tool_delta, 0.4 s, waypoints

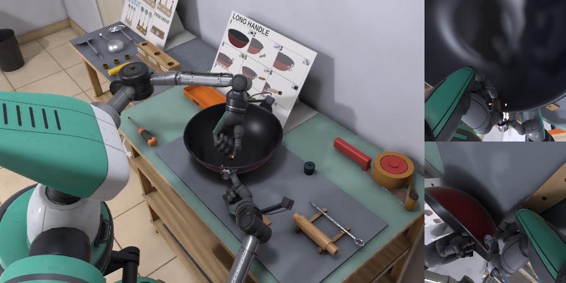R -12 872 789, -39 -28 88, 11 93 34, 0, tips 17 35 106, 19 54 108, 6 44 67, -10 41 60, -22 40 55. L -8 855 840, -3 38 -92, 43 -83 -36, 0, tips 18 -36 107, 19 -54 108, 7 -45 64, -10 -43 57, -22 -41 52. Base. Camera 952, -5 68 73, 100 8 0

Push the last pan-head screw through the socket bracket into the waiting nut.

R501503501500500500501t500504499i500497498m500501499r500500500l500500500 L500500500500500500500t500496498i501504498m500500500r500500500l501500501 B500500500
